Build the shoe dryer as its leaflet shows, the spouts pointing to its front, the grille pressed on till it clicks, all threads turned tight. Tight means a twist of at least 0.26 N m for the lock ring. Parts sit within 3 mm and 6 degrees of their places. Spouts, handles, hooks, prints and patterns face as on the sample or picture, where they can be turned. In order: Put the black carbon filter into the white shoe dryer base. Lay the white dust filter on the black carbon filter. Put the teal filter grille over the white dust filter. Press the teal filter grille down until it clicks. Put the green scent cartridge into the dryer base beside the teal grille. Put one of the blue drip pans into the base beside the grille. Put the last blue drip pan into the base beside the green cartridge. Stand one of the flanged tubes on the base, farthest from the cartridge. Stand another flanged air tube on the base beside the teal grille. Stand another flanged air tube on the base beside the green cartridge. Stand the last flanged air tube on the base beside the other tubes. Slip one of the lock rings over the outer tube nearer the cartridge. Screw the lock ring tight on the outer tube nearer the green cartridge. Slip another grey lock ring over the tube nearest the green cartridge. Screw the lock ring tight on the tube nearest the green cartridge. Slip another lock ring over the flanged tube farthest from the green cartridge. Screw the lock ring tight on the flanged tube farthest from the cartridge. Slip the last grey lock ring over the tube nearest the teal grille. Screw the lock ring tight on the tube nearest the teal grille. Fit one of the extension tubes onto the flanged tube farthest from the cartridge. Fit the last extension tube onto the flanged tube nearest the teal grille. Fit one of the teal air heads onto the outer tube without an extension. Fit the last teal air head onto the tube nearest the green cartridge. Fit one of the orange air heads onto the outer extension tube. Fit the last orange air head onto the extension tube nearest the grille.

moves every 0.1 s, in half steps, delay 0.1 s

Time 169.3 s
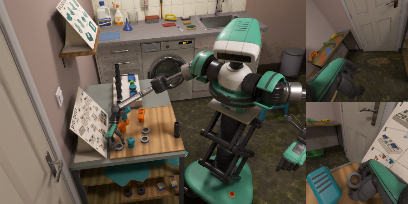C536 R431775520542584465435500424036t515511624i515581625m506544574r490540566l479539560e496716598 L624721432486598514570500572029t515484625i515423626m507456574r490459566l479461559e712683499

Rt500504500i500495500
Rt500499500i499500500
Rt500503500i500497500m500500499r500500499l500500499
Rm500500497r500500497l500500498
Rt501505500i501495500l500500497
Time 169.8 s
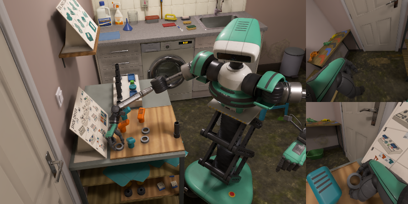C536 R431775520541584465435500424032t515513624i515578625m506544573r490540565l479539559e496716598 L624721432486598514570500572029t515484625i515423626m507456574r490459566l479461559e712683499

Rt500505500m500500497r500500497
Rm500500497l500501498
R500496500r500501498l500501498
R500484500
R500466500
R500448500
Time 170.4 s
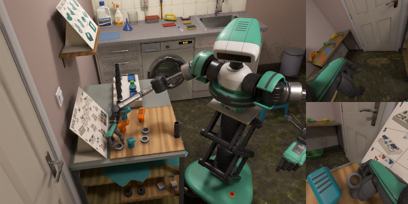C536 R431773520541584465435500424032t515514624i515578626m506544569r490541561l479540555e496716598 L624721432486598514570500572029t515484625i515423626m507456574r490459566l479461559e712683499

R500440500e492476526
R501444502e492476523
R501456502e495482516
R500474500e498490507
hold
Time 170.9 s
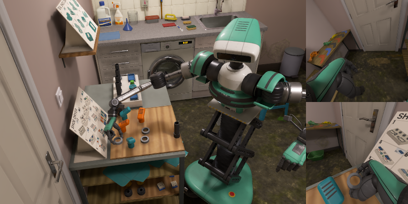C536 R431760520541584465435500424032t515514624i515578626m506544569r490541561l479540555e494711604 L624721432486598514570500572029t515484625i515423626m507456574r490459566l479461559e712683499

hold
hold
R498478501498506501500
R496454505498512501500
R493426508500520500500
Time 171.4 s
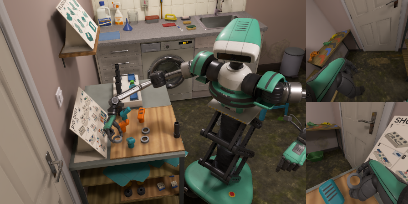C536 R431757520540584463433500426032t515514624i515578626m506544569r490541561l479540555e494710605 L624721432486598514570500572029t515484625i515423626m507456574r490459566l479461559e712683499

R492410509500528500500
R490396510500532500500
R488390511499532498500
R488388511499532498500
R487390509499534498500e498456521
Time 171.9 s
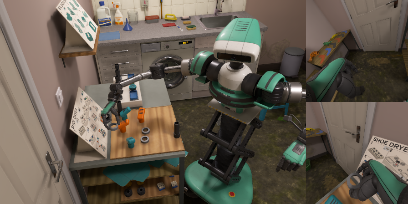C536 R427729522528584453415500448032t515514624i515578626m506544569r490541561l479540555e494700618 L624721432486598514570500572029t515484625i515423626m507456574r490459566l479461559e712683499

R489398508500532500500
R489412508500528500500
R494448505500516500500
R497480502
hold
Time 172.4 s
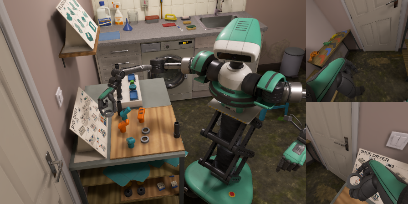C536 R425712524519584449406499465032t515514624i515578626m506544569r490541561l479540555e493694620 L625721432486598514570500572029t515484625i515423626m507456574r490459566l479461559e712682499

hold
B500499499
B498495493
B494485481
B488475467
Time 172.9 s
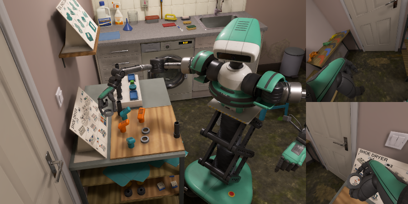C536 R424712529518584449406500467032t515514624i515578626m506544569r490541561l479540555e493694624 L621722433486598515571500570029t515484625i515423626m507456574r490459566l479461559e709682499

B484466457
B482461450
B481459448
B482462450
B485468457
